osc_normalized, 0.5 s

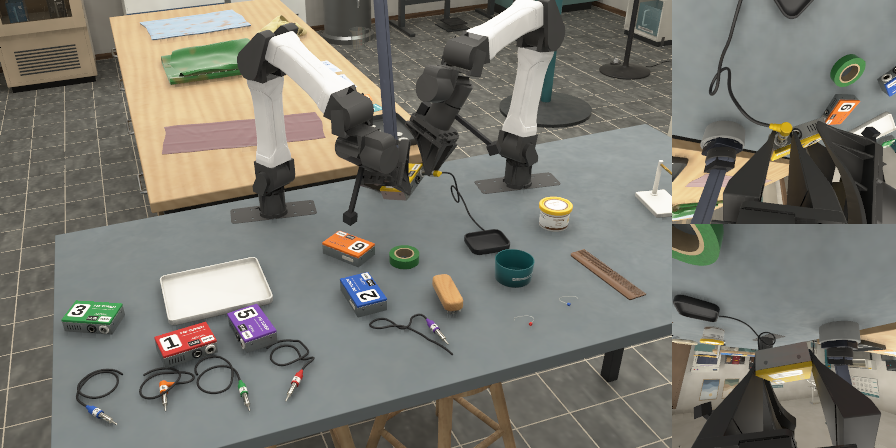R 218 -45 106, -46 65 -60, -70 -69 -21, 60. L 204 40 138, -11 -43 -90, 65 -72 26, 21. Camera 1529 -363 831, -85 12 -51, 17 99 -4

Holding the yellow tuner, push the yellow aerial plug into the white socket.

[0.002, 0.002, 0.001, 0.000, 0.000, 0.000, -0.33, 0.032, 0.044, 0.071, -0.028, 0.024, -0.017, 0.43]
